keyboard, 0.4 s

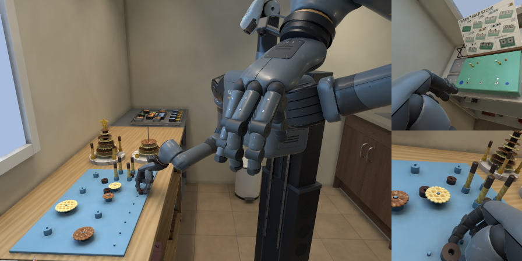R -219 570 980, -21 94 -27, -69 5 72, 12, tips 16 26 123, 25 64 125, 6 44 70, -13 40 61. L 83 120 325, 0 100 0, 73 0 69, 96, tips 17 13 122, 29 -106 123, 6 -107 125, -18 -107 121. Base. Camera 596, 0 30 95, 100 -1 0

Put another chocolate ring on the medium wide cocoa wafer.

R> r5 x12 middle 0 0 -3 ring 0 0 -3
